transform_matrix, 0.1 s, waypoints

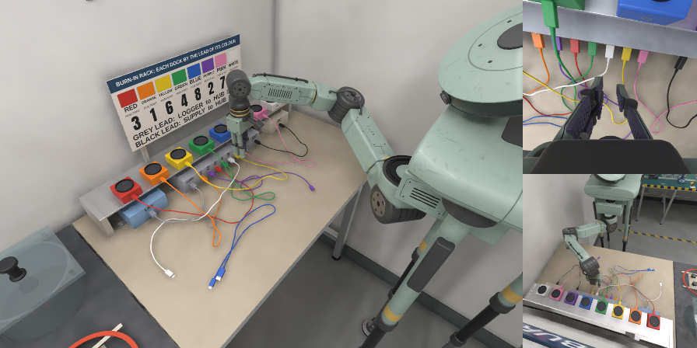R 749 59 948, 0 0 -100, 15 -99 0, 22. Base. Camera 150 638 1582, 49 -56 -67, -76 -66 -1
matrix: 0.989 0.146 0.004 0.749 0.146 -0.989 -0.001 0.059 0.004 0.002 -1.000 0.948; gripper: 0.022
base: 0.000 0.000 0.000

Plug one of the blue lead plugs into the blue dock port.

matrix: 0.903 0.430 -0.002 0.680 0.430 -0.903 -0.003 0.107 -0.003 0.002 -1.000 0.967; gripper: 0.021
